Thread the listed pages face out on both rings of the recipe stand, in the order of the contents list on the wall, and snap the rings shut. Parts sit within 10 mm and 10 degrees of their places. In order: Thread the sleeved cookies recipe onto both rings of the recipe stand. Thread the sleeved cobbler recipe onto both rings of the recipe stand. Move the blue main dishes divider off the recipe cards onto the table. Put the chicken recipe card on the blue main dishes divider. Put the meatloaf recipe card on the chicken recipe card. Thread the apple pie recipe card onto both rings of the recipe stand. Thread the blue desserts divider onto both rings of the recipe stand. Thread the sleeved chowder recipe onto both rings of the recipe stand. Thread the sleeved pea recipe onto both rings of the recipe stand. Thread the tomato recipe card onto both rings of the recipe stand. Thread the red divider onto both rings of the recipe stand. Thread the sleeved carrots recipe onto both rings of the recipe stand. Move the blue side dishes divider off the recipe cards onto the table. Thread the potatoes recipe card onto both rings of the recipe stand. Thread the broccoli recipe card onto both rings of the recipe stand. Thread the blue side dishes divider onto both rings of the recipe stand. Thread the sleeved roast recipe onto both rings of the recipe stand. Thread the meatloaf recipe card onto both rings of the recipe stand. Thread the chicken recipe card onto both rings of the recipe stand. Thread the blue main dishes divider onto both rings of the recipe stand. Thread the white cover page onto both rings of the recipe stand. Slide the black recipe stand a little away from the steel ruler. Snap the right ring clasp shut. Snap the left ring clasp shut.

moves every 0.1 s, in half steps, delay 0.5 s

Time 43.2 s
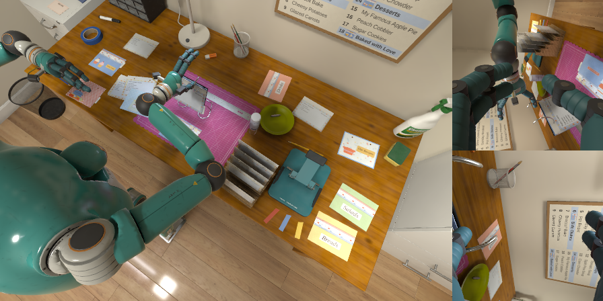C570 R469667391554528579515404524120t500431646i512568647m488568647e486660288 L382650364584528453472596507030t500524645i512477647m488477647e267645358

R477494409509464504500e561502402
R491504409516454506500e572500364
R499504418522450507500
R502510421522448507500
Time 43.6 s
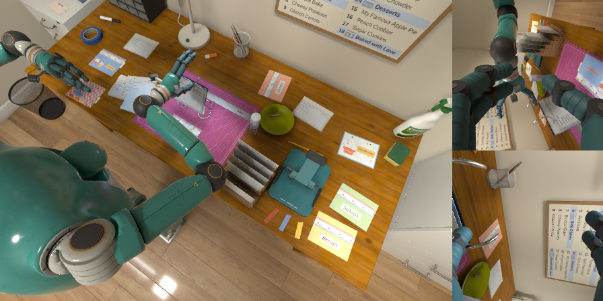C570 R466666387553528580515404524120t500431646i512568647m488568647e486661287 L382650364584528453472596507030t500524645i512477647m488477647e267645358

R501508417520446507500
R498510412511444503500
R497510410502442500500
R495508415496442499500
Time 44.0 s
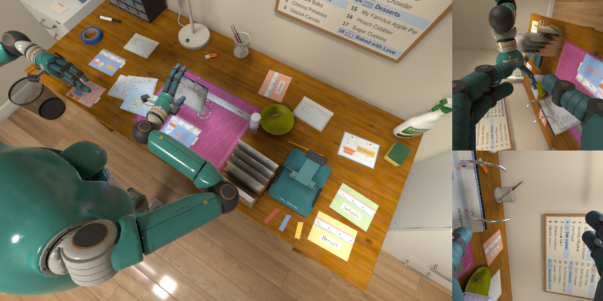C570 R460664369534523591512403520120t500431646i512568647m488568647e497661268 L382650364584528453472596507030t500524645i512477647m488477647e267645358

R495510423491446498500 L500500500
R495508441493458498500
R500504461498472499500
R501502479500484502500
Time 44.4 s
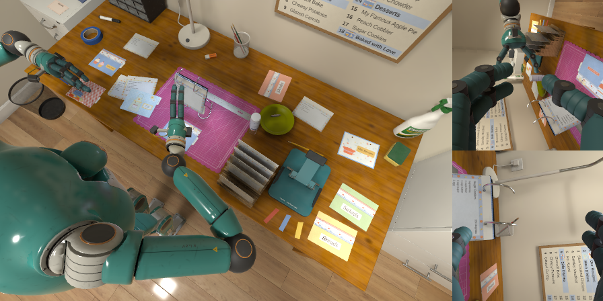C570 R460666352496511599510401511120t500431646i512568647m488568647e505654233 L382650364584528453472596507030t500524645i512477647m488477647e267645358

hold
hold
hold
hold
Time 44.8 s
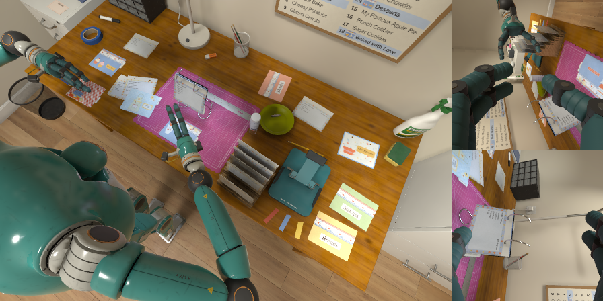C570 R457667335460516590503402519120t500431646i512568647m488568647e503644213 L382650364584528453472596507030t500524645i512477647m488477647e267645358

hold
R499500502
hold
hold
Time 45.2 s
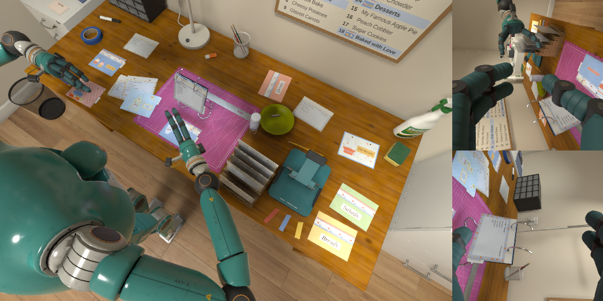C570 R457668333453515587502402519120t500431646i512568647m488568647e502645210 L382650364584528453472596507030t500524645i512477647m488477647e267645358

hold
R506500499500496494500t500507500i500494500m500494500 L505500497
R513500495500492485500t500513500i500489500m500489500 L511500495497500497500
R521500493498486476500i500489500m500489500 L513500495492498492500
R527500493496482468500t500507500i500490500m500490500e508452508 L514500497487496489500
R527498499496480462500t500505500i500489500m500489500e510446516 L514498498482494486500
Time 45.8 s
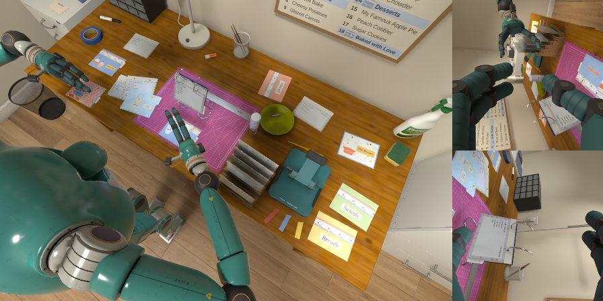C570 R457668333453515587502402519120t500431646i512568647m488568647e502645211 L382650364584528453472596507030t500524645i512477647m488477647e267645358

R528498503495480458500t500504500i500489500m500489500 L516498498479492483500
R526498506493482456500t500506500i500489500m500489500 L516500500478492479500
R524498506491484457500t500507500i500489500m500489500 L518500499478490479500
R522496507490484455500t500508500i500489500m500489500 L520500499480488478500e514568474
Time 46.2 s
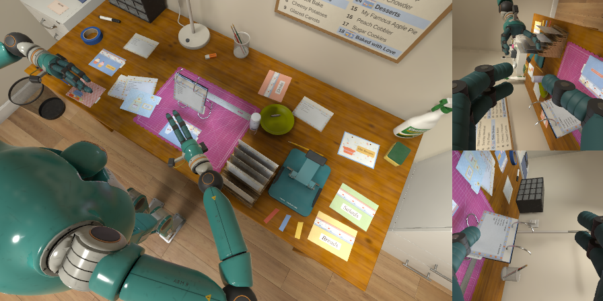C570 R459668332450521584491402519099t500442646i512558647m488558647e503640211 L384649363585524452475597504030t500524645i512477647m488477647e268647359

R522496507490482455500t500509500i500488500m500488500 L522500498480486480500e516566473
R526498504489482457500t500509500i500488500m500488500 L524500498480484480500
R527500499489482457500t500509500i500487500m500487500 L530502496481482482500
R530494494491480457500t500511500i500487500m500487500 L536500495483480482500
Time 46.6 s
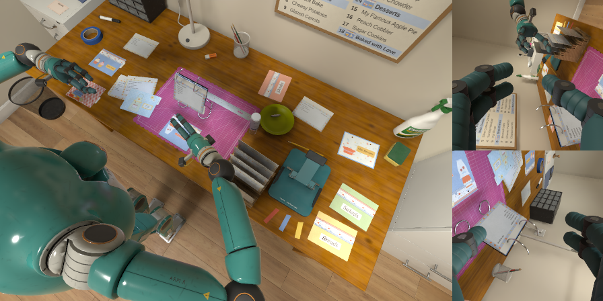C570 R465667332448539575460410519081t500447646i512545647m488545647e505629216 L387649362589507454487599489030t500524645i512477647m488477647e269657356

R530496488490478459500t500512499i500487499m500487499 L542502493483478484500
R533498483490476459500t500512499i500494499m500494499 L549502489487476489500
R536498478490474461500t500513500i500494500m500494500 L554502484492474494500
R538498472491472463500t500512500i500496500m500496500 L557504481498474500500
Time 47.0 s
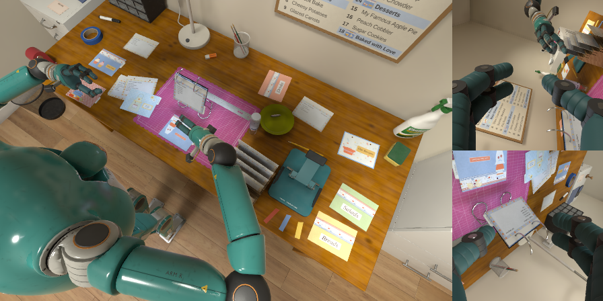C570 R470667333455561565432429519057t500458646i512532647m488532647e506621222 L392649362592487464504596473030t500524645i512477647m488477647e273671350

R541498465491470463500t500503500i500499500m500499500 L556504477504478507500
R544498462491468465500t500503499i500495499m500495499 L543502474510488516500
R547498459492466467500t500503500i500499500m500499500 L529502476516498523500
R549498456494464470500t500503499i500498499m500498499 L516504481519508526500
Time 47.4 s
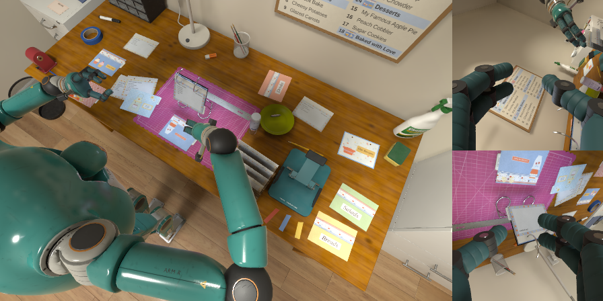C570 R477667330467578553411455510030t500471645i512518647m488518647e507618225 L401648361594472482520591464030t500524645i512477647m488477647e278682346

R550498454494464470500t500507498i500496498m500496498 L504502484519512524500
R550500454494462470500t500501500i500499500m500499500 L497500486516516523500
R549500458495462472500t500503500i500498500m500498500 L493500487516520521500
R550500460495462472500t500505498i500496499m500496499 L489500488514522521500
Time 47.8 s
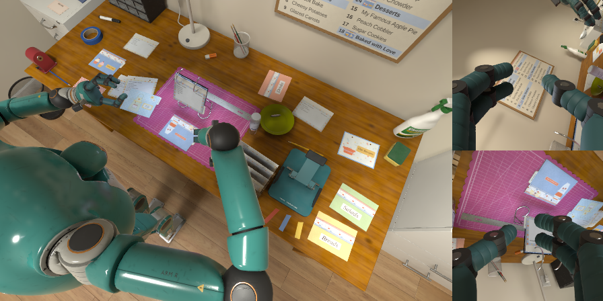C570 R486667323479589541402481492018t500480645i512515647m488515646e506615224 L413649356597476495521593469030t500524645i512477647m488477647e282677355

R549502465496462470500t500500501i500501500m500501500 L487498489513522519500
R546506470498464468500i500504501m500504501 L485498489513522519500
R542512473498466468500 L485498489513524517500
R542522479499470465500 L485496489510524516500
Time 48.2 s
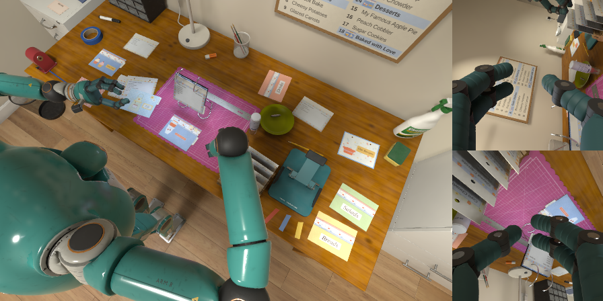C570 R496666313490594533406502466009t500485644i512511645m488511645e504612219 L414650352599495486503598482030t500524645i512477647m488477647e282653369

R540534486499474465500 L487498491510522516500
R532544496499480473500 L491498490508520514500e510480508
R525548502499486482500 L496498491507516511500
R516542506 L501500489503510505500
